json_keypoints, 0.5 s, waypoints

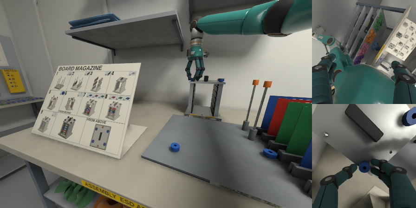R 431 -617 211, 0 0 -100, -90 43 0, 31, tips 0 -25 146, 12 24 147, -12 23 147. L 94 362 85, 40 -71 -58, 61 -27 75, 126, tips 0 75 145, 12 -74 147, -12 -74 147. Base. Head -46 16. Camera 173 -67 229, 67 -69 -28, -72 -70 0
{"right": {"points": [430.7, -616.9, 331.3, 454.2, -628.3, 211.4, 408.0, -606.6, 211.1], "thumb": [0.0, -24.8, 145.9], "index": [11.5, 23.6, 146.7], "middle": [-11.5, 23.1, 146.7]}, "left": {"points": [46.7, 447.7, 154.8, 138.8, 342.6, 139.7, 50.1, 382.2, 30.6], "thumb": [0.0, 75.1, 145.4], "index": [11.5, -74.0, 146.5], "middle": [-11.5, -74.1, 146.5]}, "base": [0.0, 0.0, 0.000], "head": [-0.801, 0.280]}

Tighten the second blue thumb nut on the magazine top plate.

{"right": {"points": [430.7, -616.8, 331.3, 441.5, -624.3, 211.4, 420.6, -610.5, 211.3], "thumb": [0.0, -19.2, 146.0], "index": [11.5, 14.6, 146.7], "middle": [-11.5, 14.2, 146.7]}, "left": {"points": [46.6, 447.6, 154.7, 138.6, 342.6, 139.5, 49.9, 382.2, 30.4]}, "base": [-0.4, -0.2, 0.000], "head": [-0.797, 0.279]}
